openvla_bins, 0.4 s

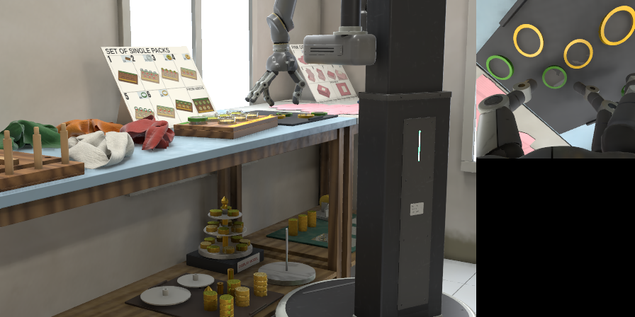R 165 -215 2469, 5 98 17, -96 9 -25, 70, tips 0 -48 174, 30 124 157, 0 45 176, -30 124 157. Base. Camera 277, -1 -99 -17

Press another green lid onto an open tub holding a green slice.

129 138 132 128 130 128 117 128 128 128 128 128 128 128 128 128 128 128 128 128 128 128
